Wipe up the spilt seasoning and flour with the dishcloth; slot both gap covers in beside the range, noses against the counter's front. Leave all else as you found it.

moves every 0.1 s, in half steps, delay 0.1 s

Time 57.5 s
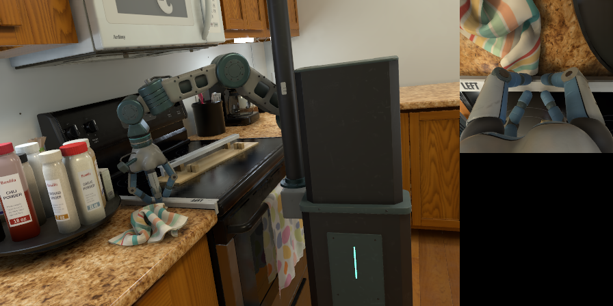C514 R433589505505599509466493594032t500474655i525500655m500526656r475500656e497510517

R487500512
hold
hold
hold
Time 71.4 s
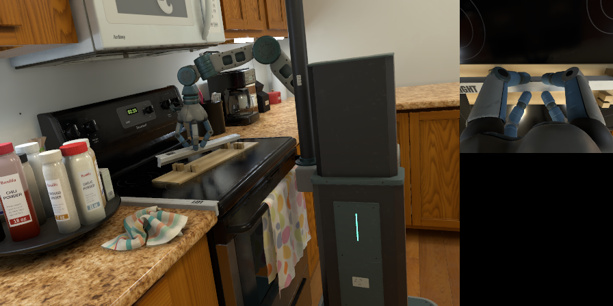C514 R455573597491599506598507519027t500474655i520500653m500520652r474500656e532498587

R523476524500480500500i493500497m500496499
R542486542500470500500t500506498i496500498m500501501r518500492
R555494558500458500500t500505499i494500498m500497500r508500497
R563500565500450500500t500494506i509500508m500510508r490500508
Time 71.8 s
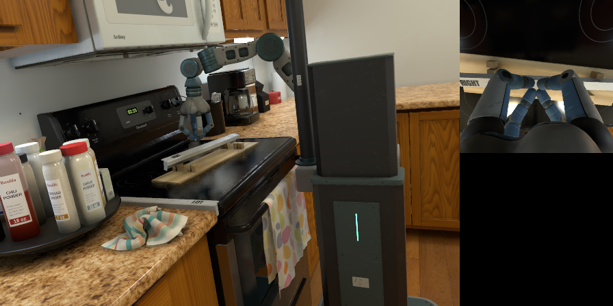C514 R459568602491599505594507532010t500483652i514500650m500512650r489500650e536496590

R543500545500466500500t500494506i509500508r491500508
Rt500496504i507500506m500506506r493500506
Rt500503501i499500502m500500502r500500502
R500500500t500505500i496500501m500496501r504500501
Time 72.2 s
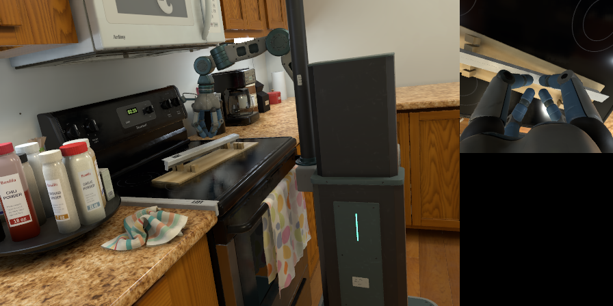C514 R468568611490599503584507554023t500478657i521500657m500520657r482500657e545494595

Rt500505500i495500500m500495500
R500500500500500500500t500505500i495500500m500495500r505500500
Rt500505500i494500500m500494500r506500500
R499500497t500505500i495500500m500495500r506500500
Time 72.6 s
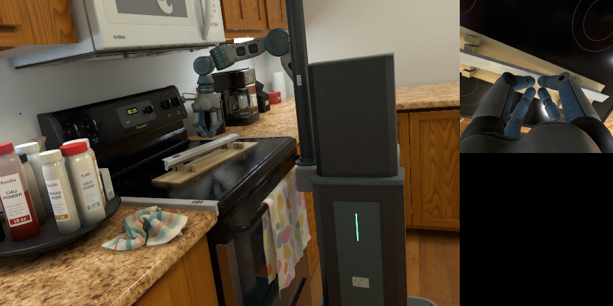C514 R468568611490599503584507554012t500484658i516500658m500516658r486500658e545494595

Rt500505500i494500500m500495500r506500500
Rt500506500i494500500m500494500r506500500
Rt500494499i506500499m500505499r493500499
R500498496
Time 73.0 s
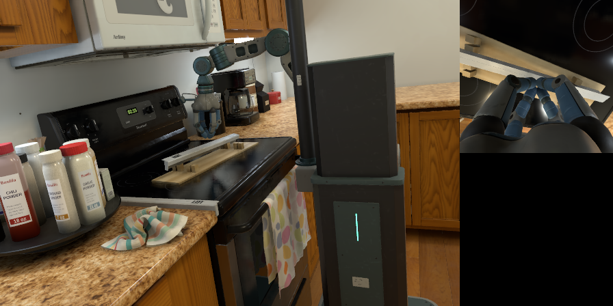C514 R468569611490599503584507554005t500488659i512500659m500512659r489500659e544494595

R497496490t500494499m500506499r493500498
R495496485t500489500i511500500m500511500r488500499
R494496483t500491500i509500500
R492494477501502503500t500490500i511500500m500511500r489500500
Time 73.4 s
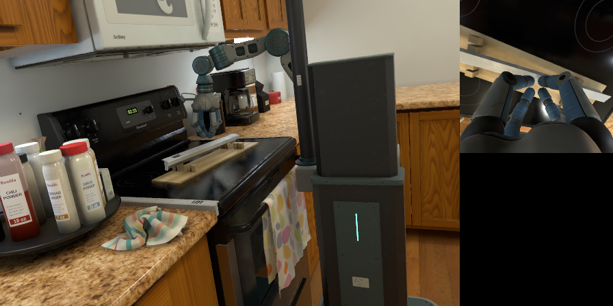C514 R467568609490599503584507554020t500480658i519500657m500519658r481500658e544494595

R492494476500504504500t500494500r493500500
R494498476502508505500t500493500i508500500m500508500r493500500
R495500481502512507500t500492500i508500500m500508500r492500500
R494500483502516511500t500494500
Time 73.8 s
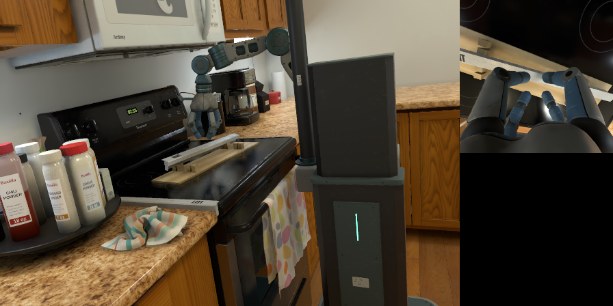C514 R465567604487599504586509550044t500468658i531500657m500531658r469500657e545493592

R494502483502518511500t500494500i507500500m500507500r493500500
R496502483504518512500t500496500r495500500
R495502481504516512500t500494500i507500500m500507500r493500500
R495500481504518512500r495500500
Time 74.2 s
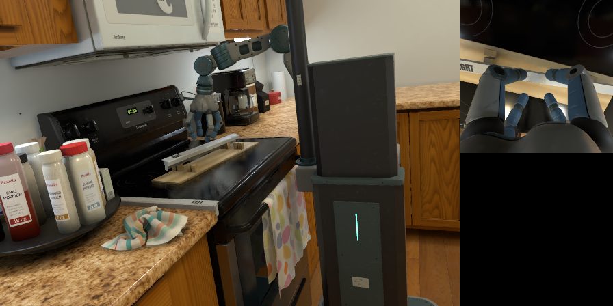C514 R464568601480598508590515540057t500462658i538500657m500538658r462500658e547491590

R496500483504516512500i503500500
R497502486502514511500
R498502489501512509500
R499502491502508505500
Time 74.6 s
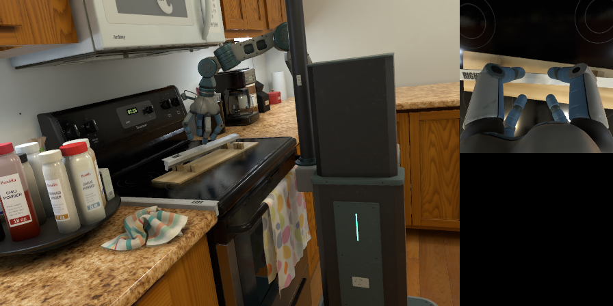C514 R463568597472595513593523529066t500457658i542500658m500543658r457500658e551490587

R498500493501504503500
hold
hold
R500500500
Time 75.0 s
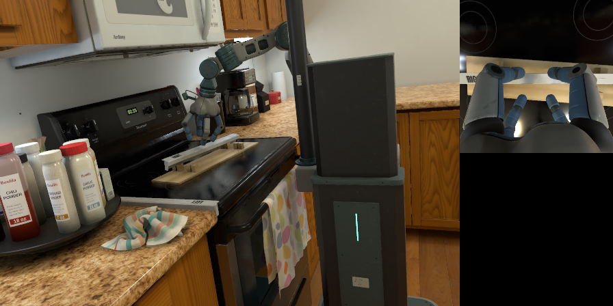C514 R462568596471595514593525526066t500457658i542500658m500543658r457500658e551490586

hold
R500500500
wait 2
R500502500
R498508499
R496514500
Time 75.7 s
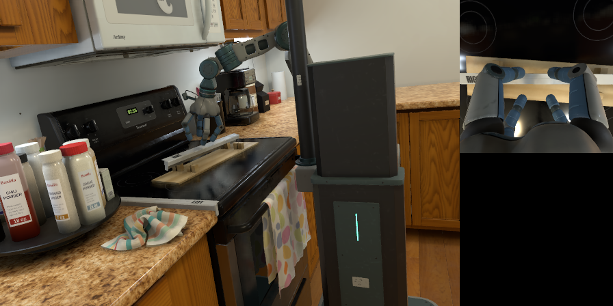C514 R462568596471595514593525526066t500457658i542500658m500543658r457500658e551490586

R495520502498502499500
R492524503
R492528503498500499500
R491526501498500499500
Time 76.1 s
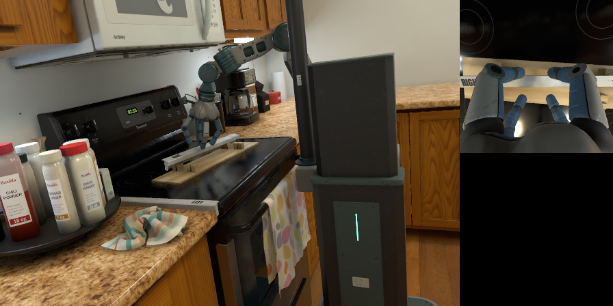C514 R461572597472595514594524525066t500457658i542500658m500543658r457500658e548491587

R495522502
R496516500497500501500
R498510499
R500504500
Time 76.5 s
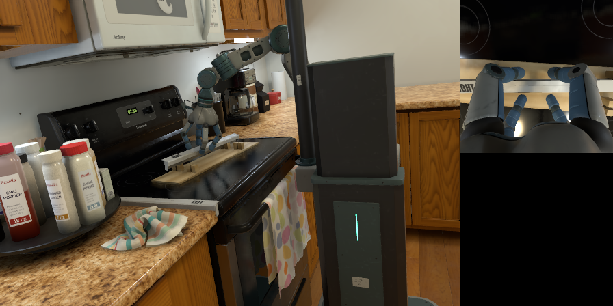C514 R459577597472595512594524525066t500457658i542500658m500543658r457500658e546492587

hold
Rt500505500i495500500m500494500r505500500
hold
Rt500505500i495500500m500494500r505500500
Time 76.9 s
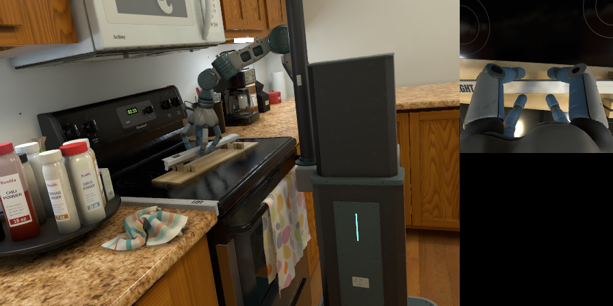C514 R459578597472595512594525525059t500461658i539500658m500539658r460500658e546492587

R500500500t500505500i495500500m500494500r505500500
Rt500505500i495500500m500494500r505500500
Rt500505500i495500500m500494500r505500500
Rt500505500i495500500m500494500r505500500
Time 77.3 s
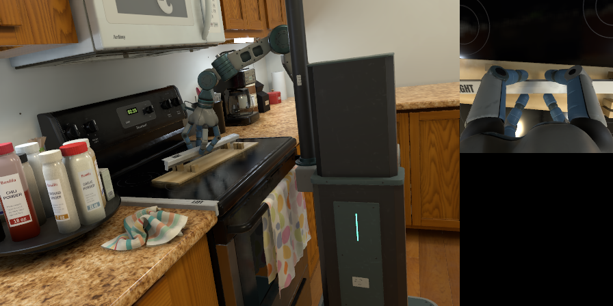C514 R459578597472595512594525525047t500467658i534500657m500533658r466500658e546492587

Rt500506500i495500500m500498499r505500500
Rt500501500i499500500m500497499r501500500
Rt500506497i491500496m500488495r509500496
Rt500511495i483500493m500480492r517500493
Rt500515493i478500490m500475489r522500490
Rt500513494i480500491
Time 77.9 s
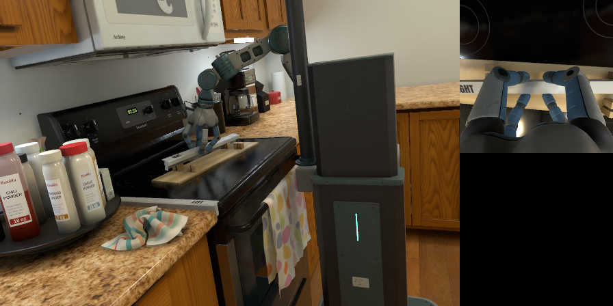C514 R459578597472595512594525525042t500470657i530500657m500531657r469500657e546492587

Rm500477490
R500498500500500500500t500512495
hold
hold
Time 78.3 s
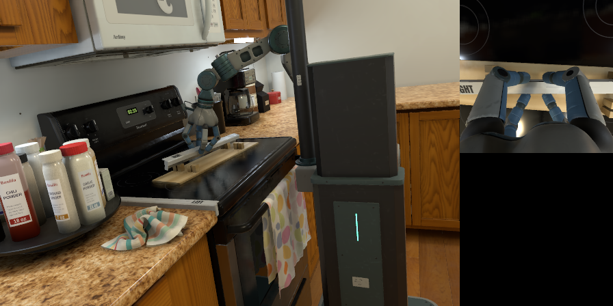C514 R459578597472595512594524524041t500471656i529500656m500531657r469500657e545492587

R502496501
R503492499
R503486499
R503480499
R504472500
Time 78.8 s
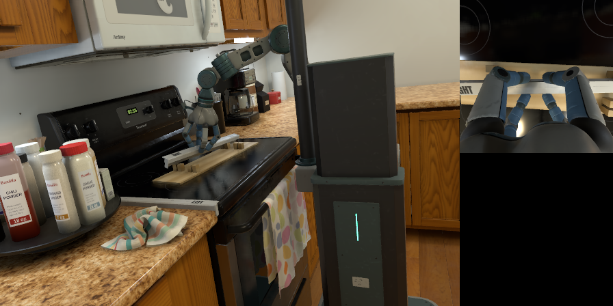C514 R460576597472595512594525524033t500474655i523500654m500527656r476500655e546491587

R504468500i490501496r512501495
R503468499
R503472499
R500478500
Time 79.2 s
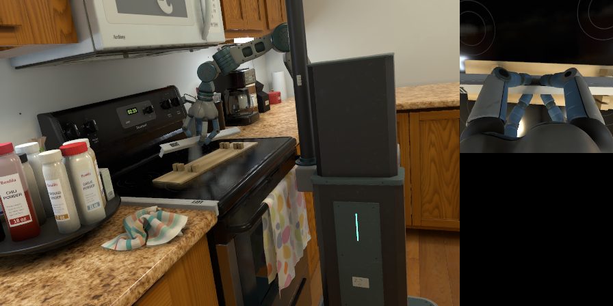C514 R460570597472595512594525525032t500475655i523500654m500526656r476500654e548491587

R500484500
hold
hold
hold
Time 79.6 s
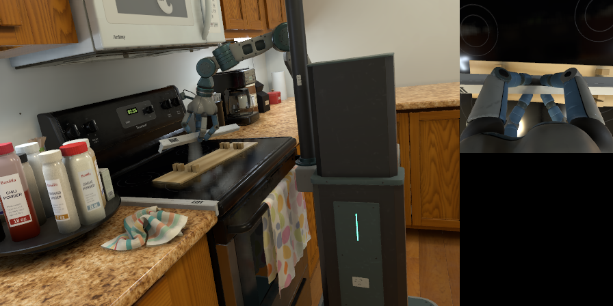C514 R460567597472595512594525525032t500475655i523500654m500526656r476500655e549490587

hold
hold
R501500498
Ri490501496m499481491r512501495
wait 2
R508500507501496498500
R515500517502488494500
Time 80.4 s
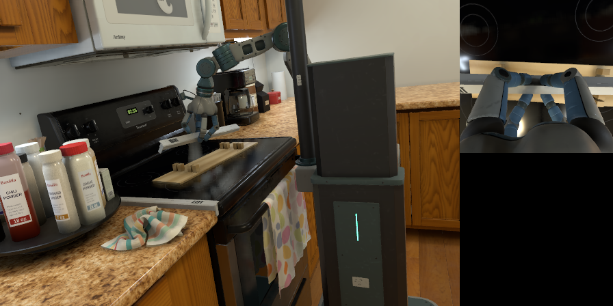C514 R461568597472595512594524526032t500475655i523500654m500525656r476500655e549490587

R524498531501478492500
R533498543500470489500
R545500556500464485500
R551500563500458483500
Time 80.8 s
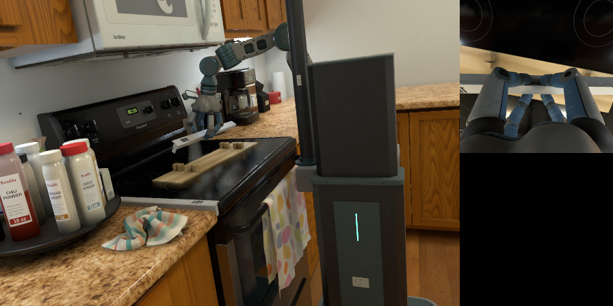C514 R467568605478597507588517545032t500475655i523500654m500525656r476500655e552490592

R552500565500454483500
R551500567502454484500
R551500567502454484500
R552500565500454483500
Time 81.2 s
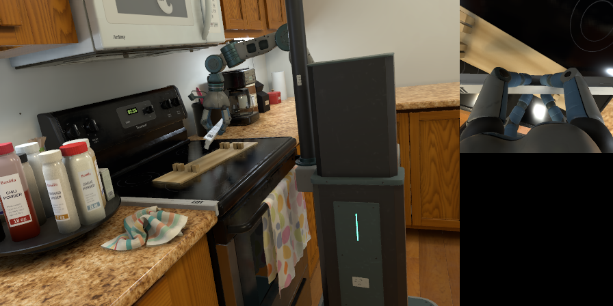C514 R479568619488599502569506572032t500475655i523500654m500525656r476500655e555491599

R550500565501454481500
R550500565503456482500t500508497i491501496m499481490
R548502564504458484500i491501496m499481490
R547504566506458485500i491501496m499481490
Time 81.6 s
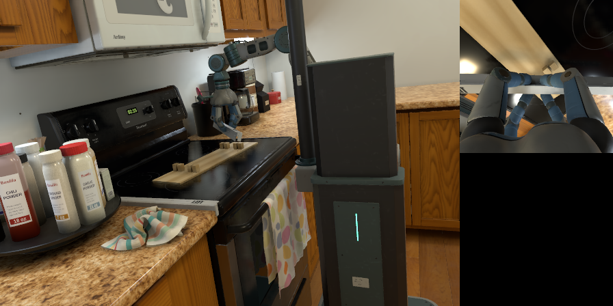C514 R489568633500600501543499590032t500475655i523500654m500525656r476500655e555492605

R543506566508460486500i491501497m499481491r512501495
R538508567509464488500i491501497m499481491r512501495
R538510567511466489500i491501496m499481490
R538512568513466490500i490501496m499481490
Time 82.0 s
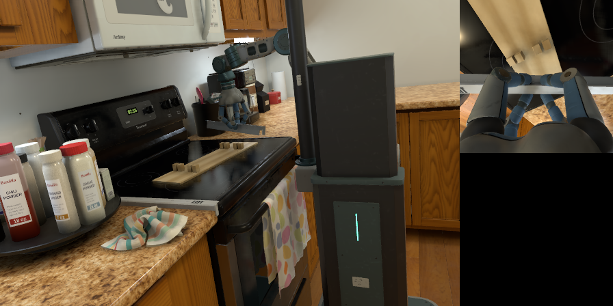C514 R497570646507600506519492598032t500475655i523500655m500525656r477500655e555494607

R535512570512466492500i490501496m499481490r512501494
R535510570512466492500i490501496m499481490r512501494
R535510570512466492500i491501496m499481490r512501494
R534512567513466490500i491501496m499481490
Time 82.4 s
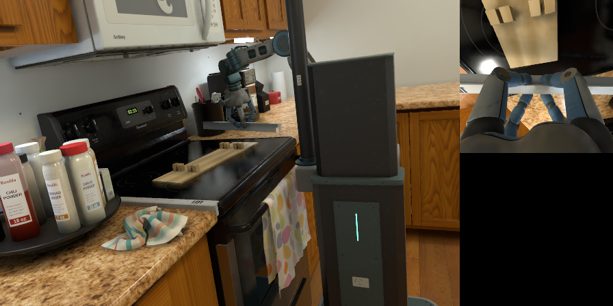C514 R506573662511598517491484598032t500475655i523500654m500525656r477500655e555495611

R534512567512466492500i490501496m499481490
R536512568512468492500i490501496m499481490
R534514562509472493500i491501496m499481490r512501495
R528518554509478495500i491501496m499480490r512501495
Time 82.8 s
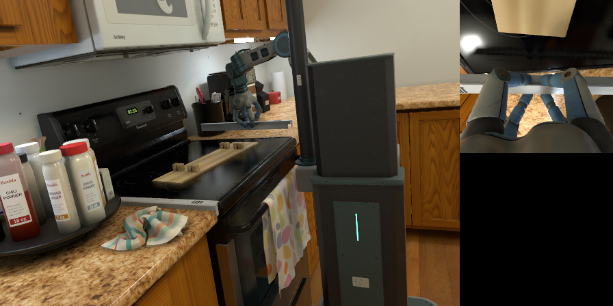C514 R513576677512596527467478592032t500475655i523500654m500525656r477500655e556496615

R522518543505486498500i491501496m499480490
R515518532503492499500i491501496m499480490
R512514520i491501496m499480490
R505510510i491501496m499480490
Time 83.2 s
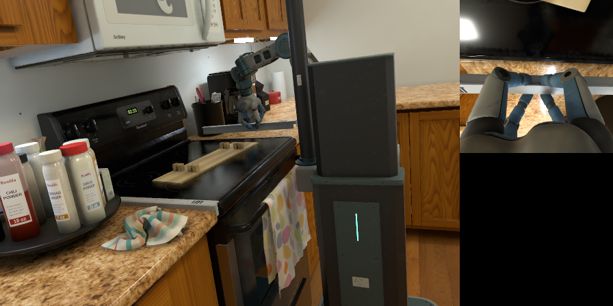C514 R517580684511595530460477589032t500475655i523500654m500525656r477500655e558497619

R503504503i491501496m499480490
Ri491501496m499480490
R500498500i491501496m499480490
Ri491501496m499480490
Ri491501496m499480490
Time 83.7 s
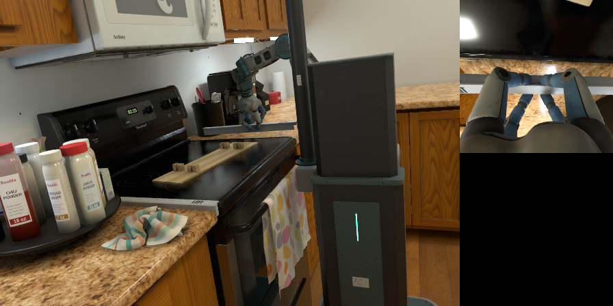C514 R517581685511595530460477589032t500475655i523500654m500525656r477500655e558498619

Rm499480490
Rm499480490
Rm499480490
R500500500m499480490
R497508497501500503500m499480490
R494518493m499480490
R493522491m499480490
R493524491m499480490
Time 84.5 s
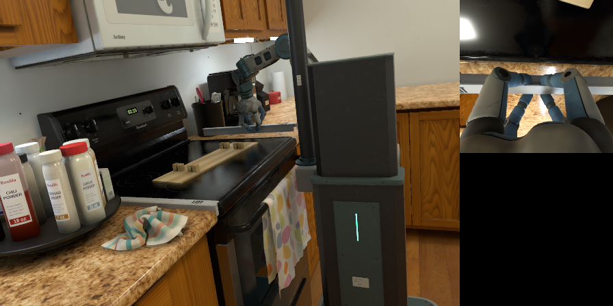C514 R516583684510595530461476589032t500475655i523500654m500525656r477500655e557498619

R497522492m499480490
R498516493i491501497m499480490
R497508492m499480490
R495504490m498480490
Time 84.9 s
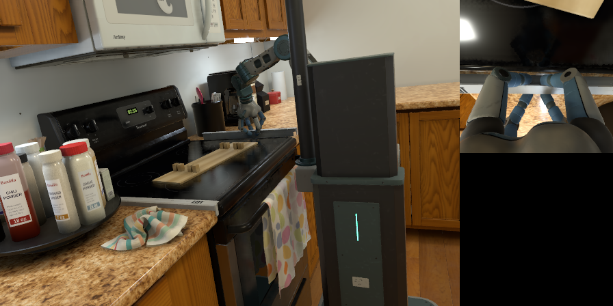C514 R515587683510595530461476589032t500475655i523500655m500525656r477500655e557498619

R495502490m498480490
R497500492m498480490
R498498495m498480490
R498500495m498480490
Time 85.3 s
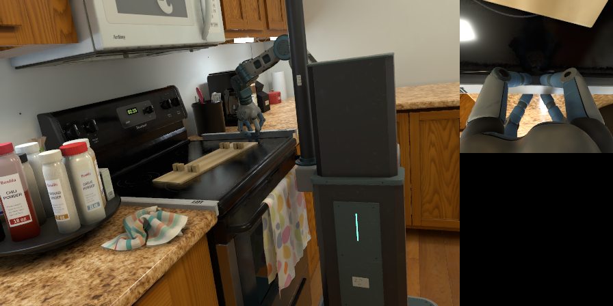C514 R514588681510595530461476589032t500474655i523500655m500525656r477500655e556498619

Rm498480490
R500502496m498480490
R499502497m498480490
R501502498m498480490
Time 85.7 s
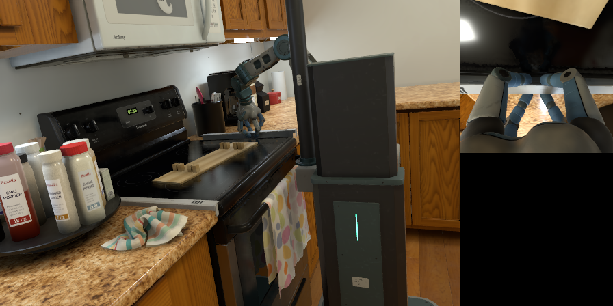C514 R514588681510595531461476589031t500475655i523500655m500525656r477500655e556498618

Rm499480490
Rt500508498m499480490
Rm499480490
Rm499480490
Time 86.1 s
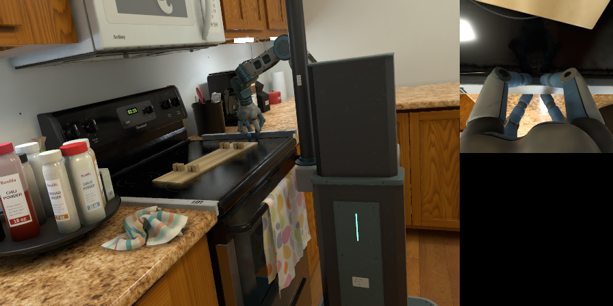C514 R514589681510595530461476589031t500475655i523500655m500525656r477500655e556498618

Rm499480490
Ri490501496m499480490
Rt500508497m499480490
Rm499480490
Rm499480490
Rm499480490
Rt500506498i493500497m499484493r509500496
R499496497t500502499i497500499m500495498r503500499
R499496497497500501500t500499500i501500500m500501500r499500500
R499496497492502503500t500498500i501500500m500501500r499500500
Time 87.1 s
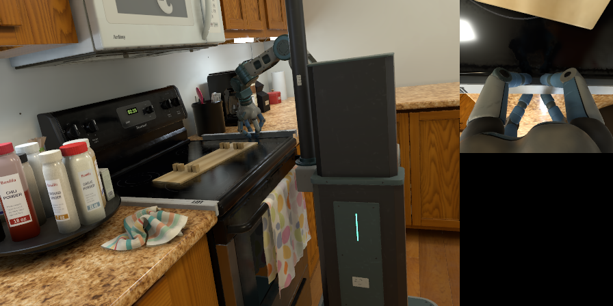C514 R514589681510595530461476589034t500474656i524500655m500527656r475500655e556498619

R499494497484502507500t500499500
R498496499479502509500
R500500500477502510500t500499499i501500499m500501499r499500499
R500502500477502510500t500499500
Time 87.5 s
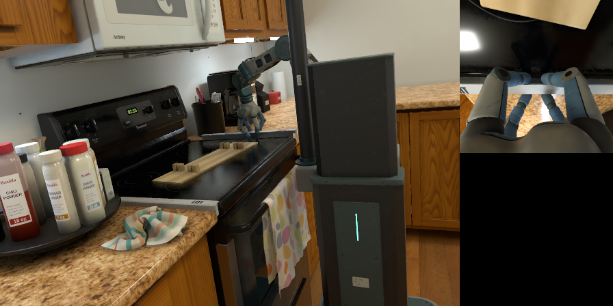C514 R514588680507598519463485592037t500472656i526500656m500528657r473500656e558499621

R500504500479502509500
R500504500482502508500m500499499r502500499
R500502500482502508500t500499499i500500499m500500499r501500499
R502502501484502507500t500499499
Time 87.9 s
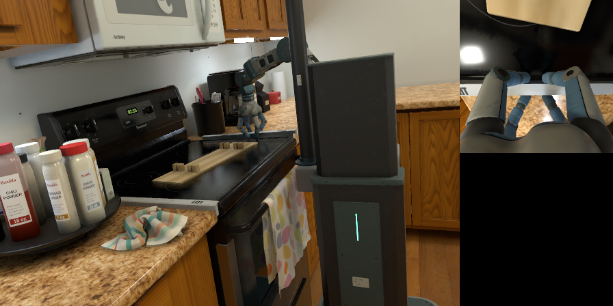C514 R514589680501600505465496594040t500471656i529500656m500530656r471500655e561501627

R502502501484502507500t500496500i502500500m500502500r498500500
R500502500487502506500t500495501i505500501m500504501r496500501
R500502500489502506500t500492502i507500501m500506502r493500502
R500502500491502505500t500495501i507500501m500507501r492500502
